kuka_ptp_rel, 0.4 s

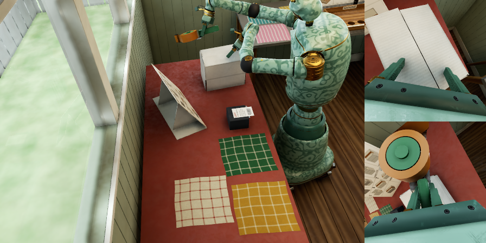R joints 96 29 -57 60 114 -111 70, 678 -222 303, 32 28 -91, -7 -95 -32, 22. L joints 93 -7 -82 91 85 -110 110, 489 -153 218, 55 -19 -81, -33 -94 0, 100. Torso joints 295. Base. Camera 390 1620 1353, 19 -69 -70, -98 -16 -11

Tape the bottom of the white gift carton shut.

R: PTP_REL {A1 4.45, A2 -4.39, A3 0.19, A4 -10.58, A5 11.01, A6 -5.73, A7 8.17}
R: GRIP(11.7)
L: PTP_REL {A1 -0.09, A2 0.10, A3 -0.09, A4 0.16, A5 -0.10, A6 0.04, A7 0.07}
L: GRIP(99.9)
